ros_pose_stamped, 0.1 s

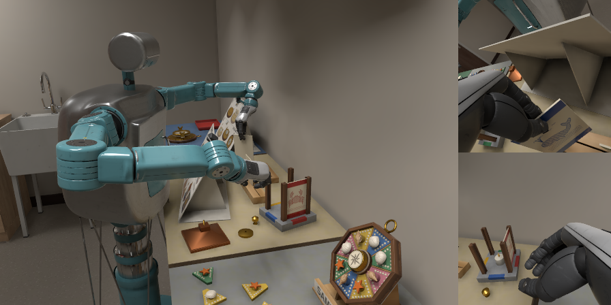R 486 -221 252, -19 68 -71, 97 26 0, 15, tips 15 32 124, 21 61 125, 4 62 126. L 399 388 209, 0 0 -100, 35 94 0, 0, tips 16 -40 124, 19 -52 126, 5 -53 124. Base. Camera 566 -1136 648, -14 94 -32, 99 14 -4
right_pose: {position: {x: 0.4861, y: -0.2206, z: 0.2524}, orientation: {x: -0.561, y: -0.734, z: -0.232, w: 0.304}}
right_gripper: {position: 0.0150}
right_thumb: {thumb_x: 0.0148, thumb_y: 0.0316, thumb_z: 0.1245}
right_index: {index_x: 0.0209, index_y: 0.0614, index_z: 0.1252}
right_middle: {middle_x: 0.0038, middle_y: 0.0618, middle_z: 0.1256}
left_pose: {position: {x: 0.3994, y: 0.3885, z: 0.2087}, orientation: {x: -0.176, y: -0.984, z: 0.001, w: 0.001}}
left_gripper: {position: 0.0000}
left_thumb: {thumb_x: 0.0157, thumb_y: -0.0398, thumb_z: 0.1245}
left_index: {index_x: 0.0195, index_y: -0.0522, index_z: 0.1260}
left_middle: {middle_x: 0.0048, middle_y: -0.0530, middle_z: 0.1243}
base: {forward: 0.0000, left: 0.0000, turn_left: 0.000}

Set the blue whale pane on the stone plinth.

right_pose: {position: {x: 0.4862, y: -0.2205, z: 0.2520}, orientation: {x: -0.561, y: -0.734, z: -0.232, w: 0.304}}
right_gripper: {position: 0.0152}
right_thumb: {thumb_x: 0.0147, thumb_y: 0.0317, thumb_z: 0.1245}
left_pose: {position: {x: 0.4035, y: 0.3878, z: 0.2367}, orientation: {x: -0.064, y: -0.998, z: 0.001, w: 0.001}}
left_gripper: {position: 0.0003}
left_thumb: {thumb_x: 0.0206, thumb_y: -0.0596, thumb_z: 0.1164}
left_index: {index_x: 0.0199, index_y: -0.0417, index_z: 0.1226}
left_middle: {middle_x: 0.0041, middle_y: -0.0488, middle_z: 0.1227}
